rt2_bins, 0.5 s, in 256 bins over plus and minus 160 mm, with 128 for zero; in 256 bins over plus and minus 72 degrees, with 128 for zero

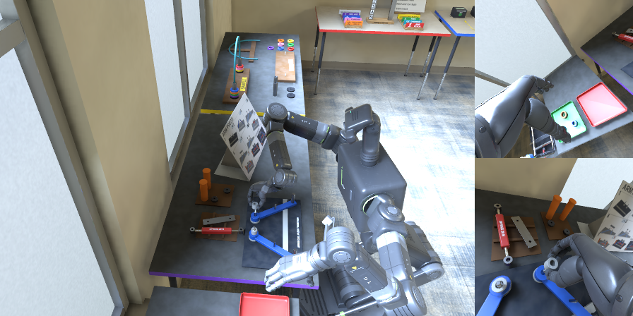R 463 -90 111, 16 13 -98, 64 -77 0, 18, tips 15 30 124, 24 63 125, 6 62 126, -10 43 56, -22 42 50. L 451 460 371, 0 0 -100, -98 21 0, 96, tips 15 12 123, 21 -106 124, 4 -106 125, -13 -107 122, -28 -104 102. Base. Camera 664 1043 1313, -8 -77 -63, -99 10 0

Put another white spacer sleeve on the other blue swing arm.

0 126 128 110 128 128 128 247 128 128 128 128 128 128 128 128 128 128 128 128 128 128 128 128 128 128 128 128 128 0 128 128 128 128 128 128 128 128 128 128 128 128 128 128 128 128 128 128
